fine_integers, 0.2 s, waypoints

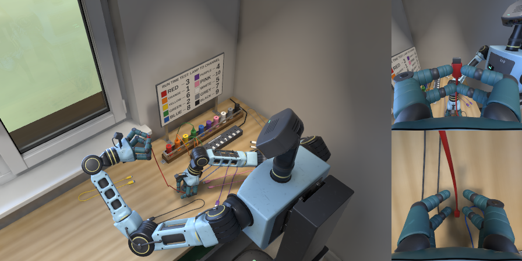R 432 129 35, 7 39 -92, 98 -17 0, 22, tips 18 -19 131, 19 19 131, -19 18 131, -19 -18 131. L 436 245 464, -16 -99 0, -99 16 0, 10, tips 19 13 108, 19 -13 108, -19 -6 109, -19 6 108. Base. Camera -286 624 1294, 56 -44 -70, -64 -77 -2
43218,12908,3497,-21768,-18297,-4592,2164,1823,-1901,13107,1857,1882,13105,-1857,1834,13103,-1857,-1814,13074,43552,24497,46372,10870,-12775,10872,1028,1857,1322,10799,1857,-1325,10810,-1857,-644,10868,-1857,640,10848,0,0,0

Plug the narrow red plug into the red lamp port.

43276,13122,3640,-21576,-18127,-4875,1623,1823,-1401,13107,1857,1382,13105,-1857,1334,13103,-1857,-1414,13074,43551,24495,46376,10876,-12783,10870,0,1857,1195,10757,1857,-1085,10653,-1857,-253,10620,-1857,285,10618,6,13,2
